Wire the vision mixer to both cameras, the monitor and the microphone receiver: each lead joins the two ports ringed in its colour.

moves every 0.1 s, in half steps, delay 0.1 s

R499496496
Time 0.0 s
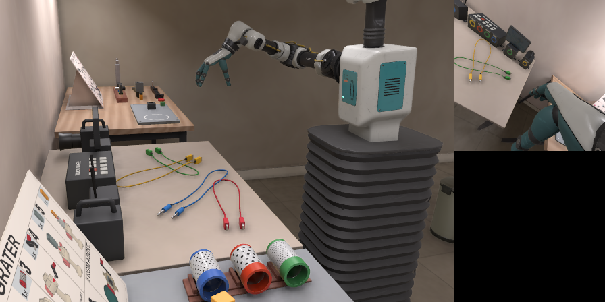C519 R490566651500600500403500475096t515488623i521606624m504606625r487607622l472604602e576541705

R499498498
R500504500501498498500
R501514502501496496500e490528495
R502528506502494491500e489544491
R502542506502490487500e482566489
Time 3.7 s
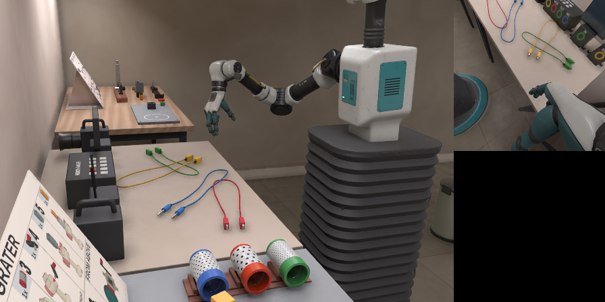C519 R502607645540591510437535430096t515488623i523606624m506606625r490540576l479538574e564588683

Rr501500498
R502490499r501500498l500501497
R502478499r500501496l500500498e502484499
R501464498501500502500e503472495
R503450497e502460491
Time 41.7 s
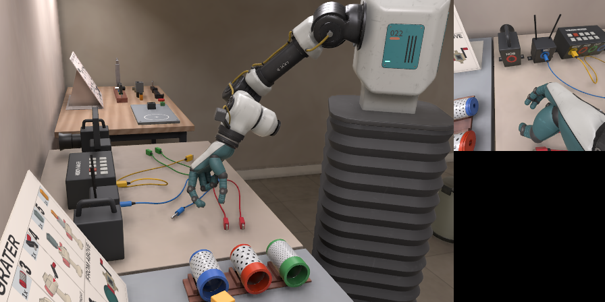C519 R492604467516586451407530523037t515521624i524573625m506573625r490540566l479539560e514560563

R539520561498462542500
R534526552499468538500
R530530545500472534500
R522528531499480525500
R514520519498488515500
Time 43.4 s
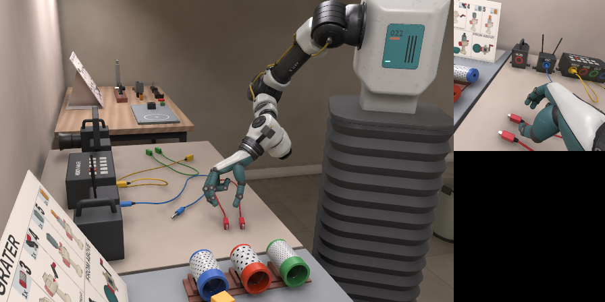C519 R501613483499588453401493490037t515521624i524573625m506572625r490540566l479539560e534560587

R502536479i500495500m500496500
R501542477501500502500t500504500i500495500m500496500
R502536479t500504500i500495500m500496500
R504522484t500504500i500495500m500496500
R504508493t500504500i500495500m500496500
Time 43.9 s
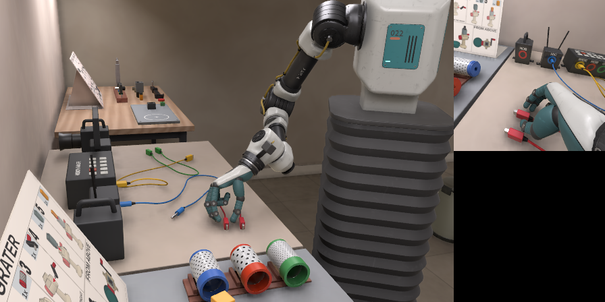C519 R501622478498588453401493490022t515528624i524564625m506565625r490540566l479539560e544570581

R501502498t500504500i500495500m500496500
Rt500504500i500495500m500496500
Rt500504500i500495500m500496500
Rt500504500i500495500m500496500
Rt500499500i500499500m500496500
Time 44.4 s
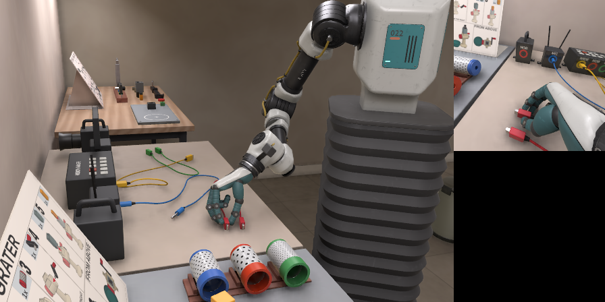C519 R501623478498588453401493490010t515533625i524558626m506560625r490540566l479539560e546571580

Rm500496500
Rt500505499i499496499m500499500
Rt501513497i499493498m500498499r500500498l500501498
Rt501519494i498491497m500496497r500500497l501500497
Rt502519493i498490496m500494496l501500497
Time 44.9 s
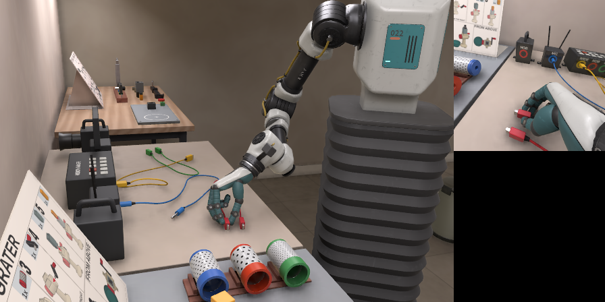C519 R501623478498588453401493490008t515534625i524556626m506557625r490540565l479539559e546571580

Rm500493496r500500497l501500497
Rt502517494i498489496m499492497r500500497
R501494498t501512496i498492497m499495498l500500498
R501486498r500500497l500500498
R501472496499500498500t502513496l500500498
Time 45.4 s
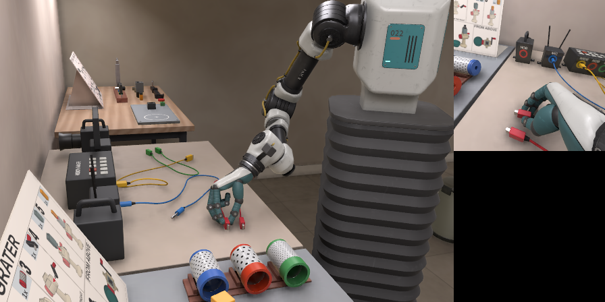C519 R501623478498588453401493490007t515535624i524556626m506558625r491540560l479539555e545571580

R498454494497502497500r500501497l500501498
R497440490496508493500
R493430483495514489500
R492434480494516487500r499501499l500501499
R492446481494514487500t503514496i498492497
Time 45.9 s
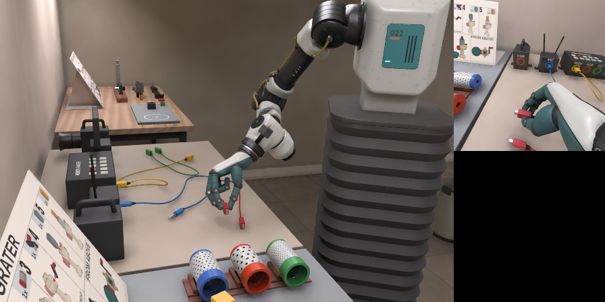C519 R500610476500586450400498497007t515535624i524556626m506558625r491541557l479540552e537567581

R496466487495510491500t503513496r499501499l500501499
Rr500501499
R503494495500502500500r500502499
hold
hold
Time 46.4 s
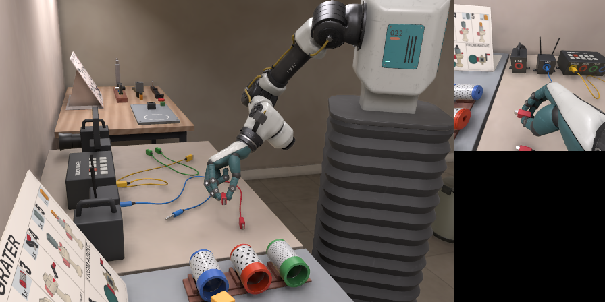C519 R499604474501585448400503503007t515534624i524556626m506558625r490543556l478542551e529564579

hold
B496498500
B490496500
B482493500
B475490500
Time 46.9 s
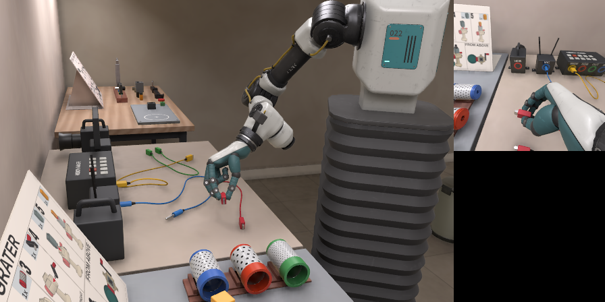C519 R498605476501585448400503503007t515534624i524556626m506557625r490543556l478542551e529564580

B468487500
B463484500
B459482501
B455481501
B453481500
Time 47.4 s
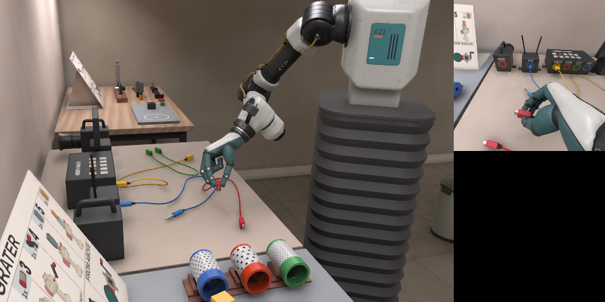C519 R495605496501585448400503503007t515534624i524556626m506557625r490543556l478542551e526564599

B451480500
B451480500
B451480500
B454481500
B458483500
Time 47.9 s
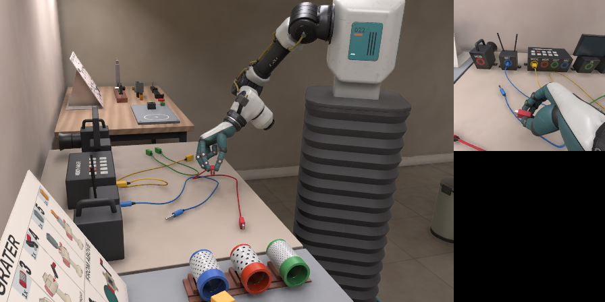C519 R491604524501585448400503503007t515534624i524556626m506557625r490543556l478542551e522564626

B463485500
B468486500
B475489501
B481492501
B488495500
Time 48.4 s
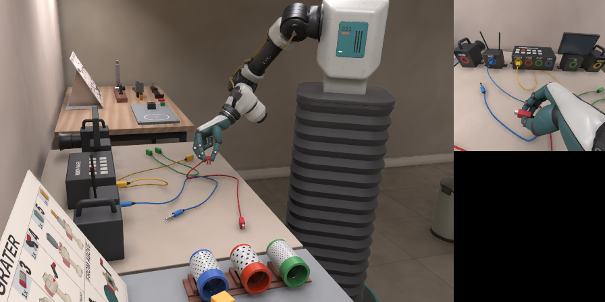C519 R488604542501585447400503503007t515534624i524556626m506557625r490543556l478542551e519565646

hold
hold
hold
hold
hold
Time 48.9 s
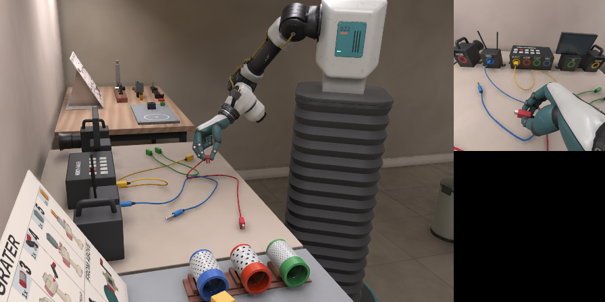C519 R487604544501585448400503503007t515534624i524556626m506557625r490543556l478542551e518565649

R500498500
R488494489496508495500
R474490476495516489500
R451486462492530480500
R431484452489540470500
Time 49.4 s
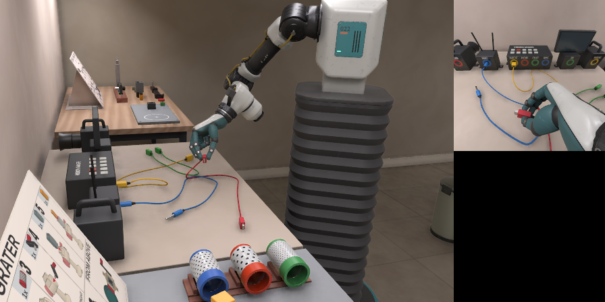C519 R484604542502584445401508510007t515534624i524556626m506557625r490543556l478542551e515564647

R420484449485546463500t503514496i498491497
R420488455485546458500t503516495i498490497m500494498
R422496463485544457500t503517494i498489496
R424504470484540455500t503518494m500493497
R424512477481536451500
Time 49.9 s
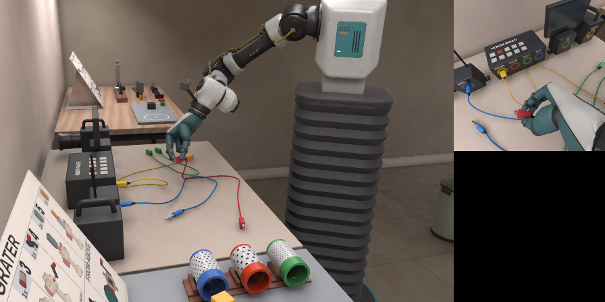C519 R465602531506575434419543541007t515535624i525555626m506557625r490543556l478542551e496553633

R426516483477532451500
R431518487471530452500
R443520490465530454500
R457520494462530457500
R470522497461530460500
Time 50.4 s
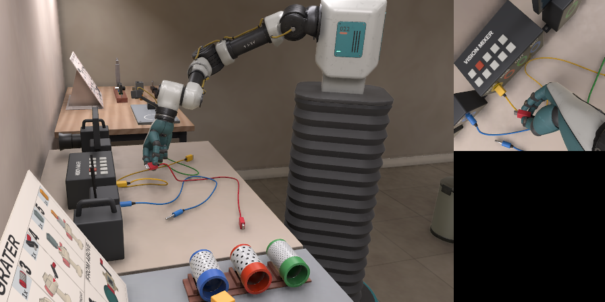C519 R448606526513553416457579543007t515535624i525555626m507557625r490543556l478542551e486540628

R477522501462530463500
R482522503462532465500
R480520508464534469500t504513496i497492497m499495498
R479522513464536471500
R475522514470534476500
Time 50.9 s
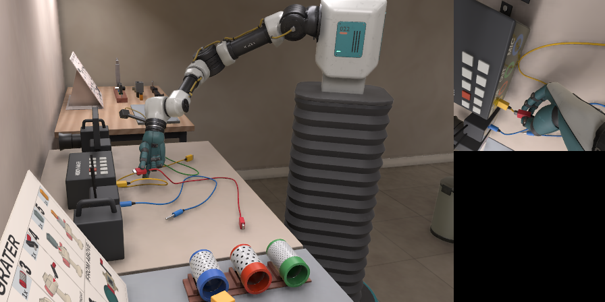C519 R440610526498520402493598520007t516534625i524555626m506557625r490543556l478542551e486541628

R472520512475530480500m500496498
R471516507481522487500
R471514500489514493500
R478510496495508497500
R486506496
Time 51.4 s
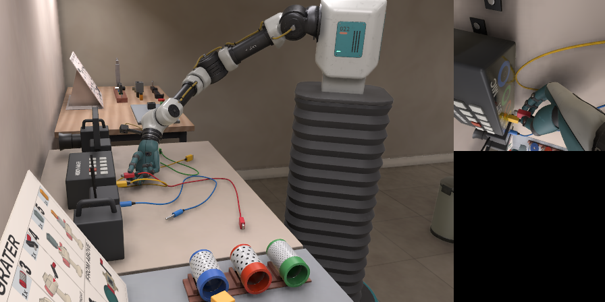C519 R432615528480505402509600503007t516534625i524556626m507557625r490543556l478542551e489547627

Rt500514496m499495498
R499498498500500500500t500515495
R502498499t501517495i498491497m499494498
Rt502515495m500495498
Rt502517495m500494497
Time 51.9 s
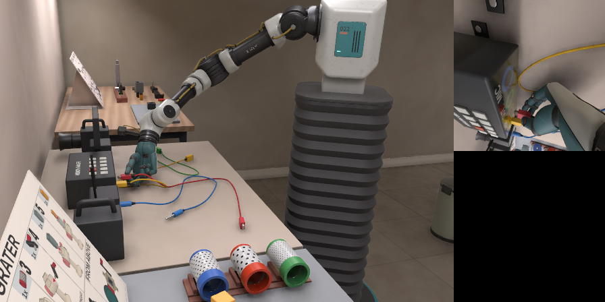C519 R430616528479504402509600502007t515534625i524556626m506557625r490543556l478542551e490549625

R501496498504500501500t502520493i498489496m500492496
R499496496514502504500
R494496495517502507500
R494494495517502507500
R493494496t502517494i498490496m499494497
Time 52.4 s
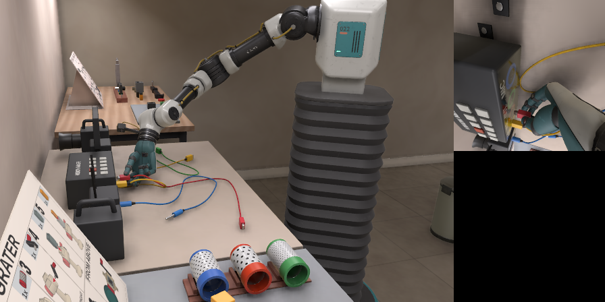C519 R429616528478512403507599511006t515534625i524555626m506557625r490543556l478542551e491550625

R494494495505502503500t502515496i498492497m499495498
R494494495
R493494496t503516495i498491497m500493497
R492494494t503519494i498490497m500492497
Rt504520493i497489496m500491496
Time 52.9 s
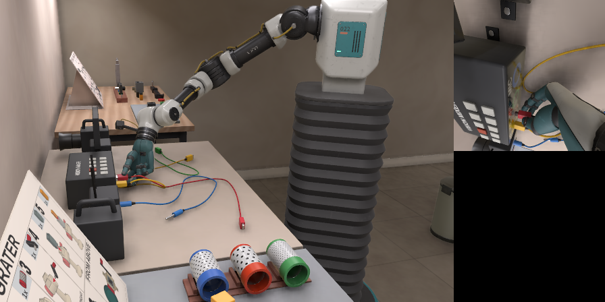C519 R428616527477515404505599514007t513534625i525554626m506557625r490543556l478542551e491551623

hold
Rt504520493
hold
R498494494498500501500t505524491i497488495m499489495
R496496495489500497500t506532486i496483493m499485493
R496496495479500494500t506533485i496483492m499485492
R494496493473500493500
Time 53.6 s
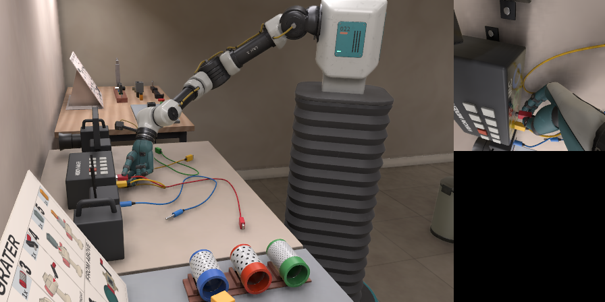C519 R428616527478513403507599512006t512535625i523554626m507557625r490543556l478542551e491551623

R489496491475500495500t507533485i498482492m498485492
R486494488483500499500
R483492486
R481492487
R481490487
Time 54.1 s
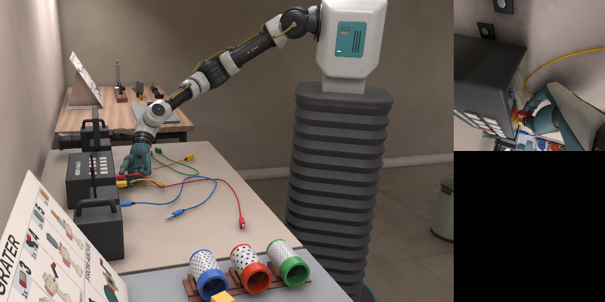C519 R426616527478500402511599497005t512535625i521554626m508555625r490543556l478542551e490551619

hold
hold
hold
R491492490
R498494494
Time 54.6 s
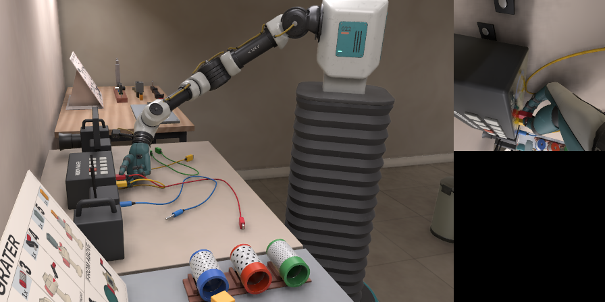C519 R426616527478500402512599498005t511535625i521554626m508556625r490543556l478542551e490552618

R503496497
R508496500
R508496500
R508498500
hold
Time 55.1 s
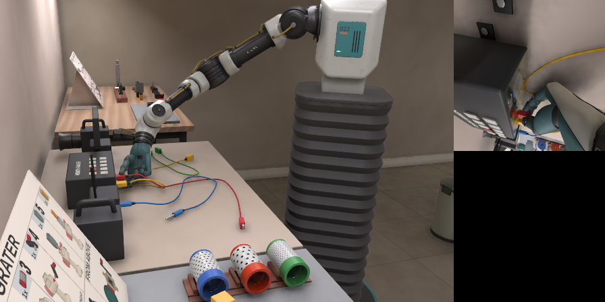C519 R426616527478499403511599497005t513534625i521554626m508555625r490543556l478542551e490551620

hold
R504498499500500500500t505531487i499484493m497488494r500500501
R504496499502500501500t503516494i500495497m498497497r500499502l500500502
R502496499507500502500t502498499i502510501m499507500r500499505l501497505
R502496499509500502500t501492500i500512500m500511501r500498505l500498504
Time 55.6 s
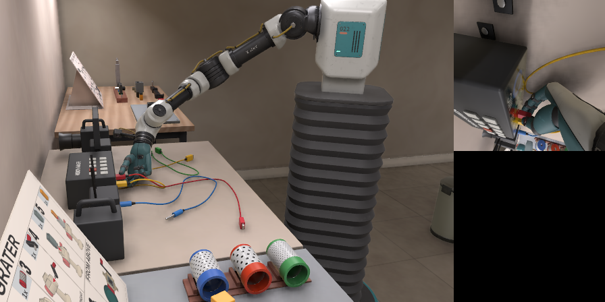C519 R426616527478500402510599498006t514534625i524555626m508556625r490543557l478542552e490551621

R502496499513500502500t501491500i501512500m500512501r500499504l500499503
R505496503516500504500i500506499m499512501l500500502
R507496510516500506500t500498500m498511501r500500502
R515498521512500505500i500499500r500500502l501500502
R522496531514500504500m499508500r500500502
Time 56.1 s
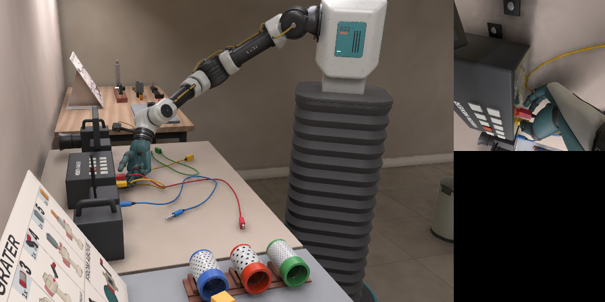C519 R426615526478510403507599509026t515526624i524568625m506565625r490541562l478539557e490550622

R529492539516498506500r500500502l500500502
R528478538519490507500
R523468529516482506500r500499501l500500501
R515464516514480504500m501499501r500499501
R511472507509484503500m501495501
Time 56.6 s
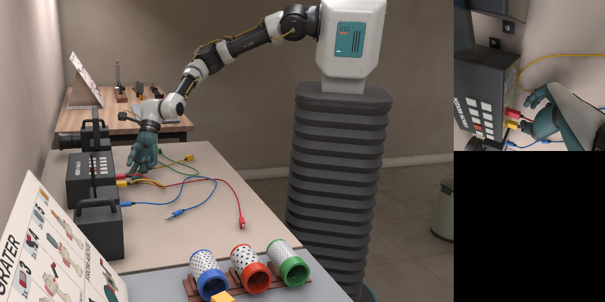C519 R431612534483522404501598522029t515526625i524567626m505573625r490541565l478539559e485537630

R509482502505490503500m501494500
hold
hold
hold
hold
hold
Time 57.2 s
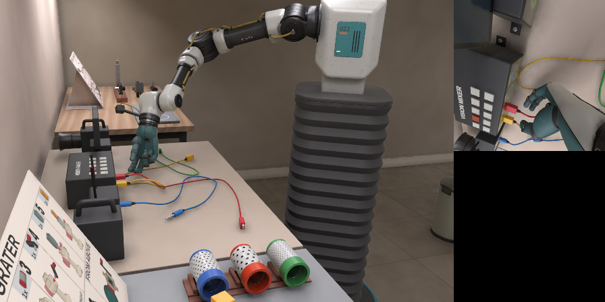C519 R432609535490526404498597526026t515526625i524567626m506567625r490540566l478539559e481528629

R504494501
hold
hold
hold
R503494503503492503500t500495500i500506500m500505500
R502492506507482510500m500506500
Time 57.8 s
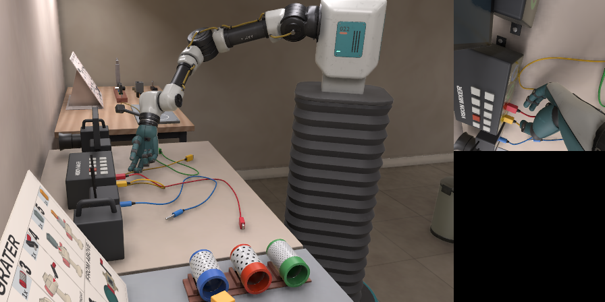C519 R433608536490526404498597526026t515526625i524567626m506567625r490540566l478539559e481527629

R499488511512468519500
R500488515516456525500
R501486516517450528500
R500484515517446530500
R499484517519446528500
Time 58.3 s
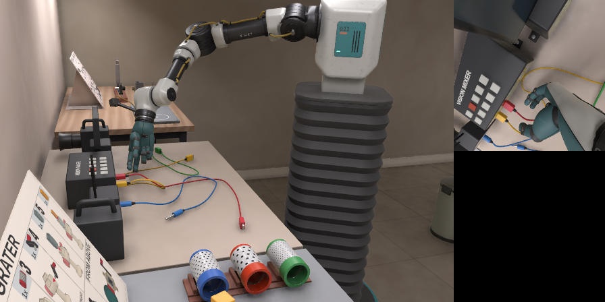C519 R433607538512535407475592531036t515521625i524572626m506573625r490540566l478539559e479521626

R501484516519444528500
R501484518518444526500
R504486520516444525500
R504486522515444523500
R505486524517444522500
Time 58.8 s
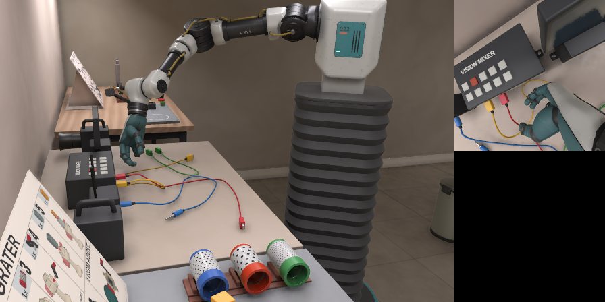C519 R433605543542554427441578524036t515521625i524572626m506573625r490540566l478539559e478518624

R505486524517442522500
R506488525516442520500
R507490525513442517500
R506490525513442515500
R507492525515440514500
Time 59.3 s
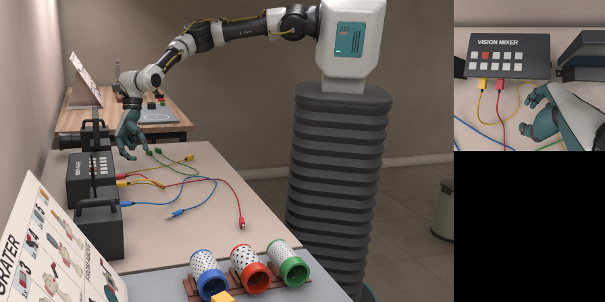C519 R434604550559571461423564499036t515521625i524572626m506573625r490540566l478539559e478520623

R506492527515440514500
R506492527514440512500
R507492529514440511500
R509492529513440509500
R507492529512438507500
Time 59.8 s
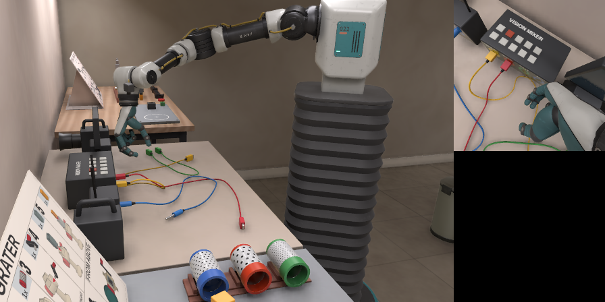C519 R435604558561579501425557467036t515521625i524572626m506573625r490540566l478539559e479526622

R505494530514438504500
R505496530513438502500
R505496532513438502500
R507496531513438500500
R505496532512438498500
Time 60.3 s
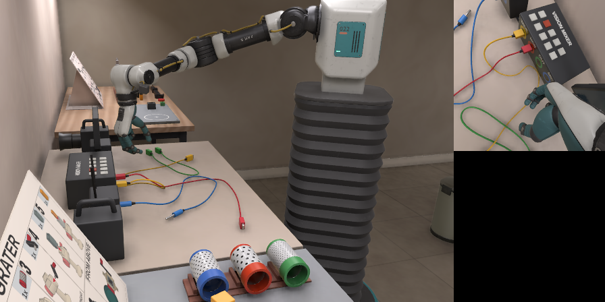C519 R434603567547579539449560439036t515521625i524572626m506573625r490540566l478539559e481533619

R505498532511438497500
R505498532511438497500
R505498530511438495500
R505498532512438492500
R505500532512438490500
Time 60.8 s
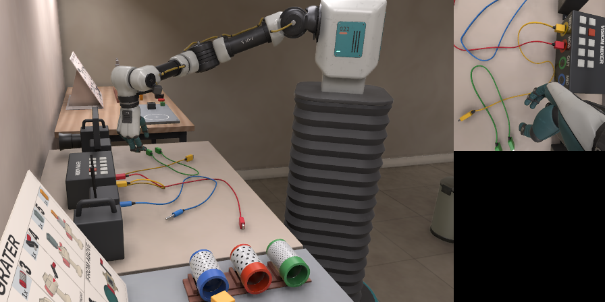C519 R434603575520573565486568428036t515521625i524572626m506573625r490540566l478539559e482537617

R505500530511440488500
R505498530511440486500
R505498530510440484500
R505500530509440483500
R505500530509442481500
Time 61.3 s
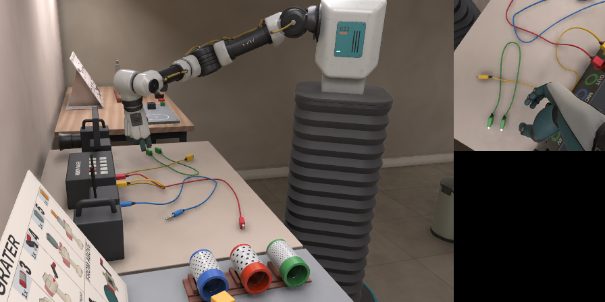C519 R433604583491566574530573438036t515521625i524572626m506573625r490540566l478539559e483540616

R505500530509442481500
R506500527508442479500
R506498527510444476500
R506500527509444474500
R506500527508444472500
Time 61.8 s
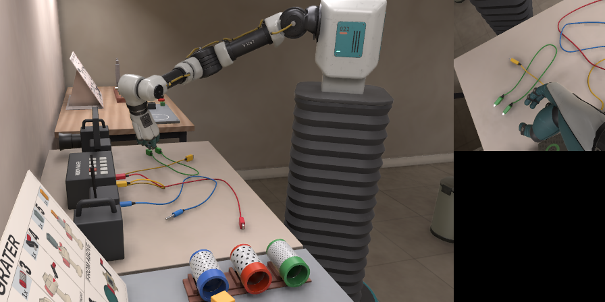C519 R432605590466565568566568468036t515521625i524572626m506573625r490540566l478539559e484541618

R508500527508444470500
R508500527508444470500
R509500524507446469500
R509500524507448467500
R512500526506450465500
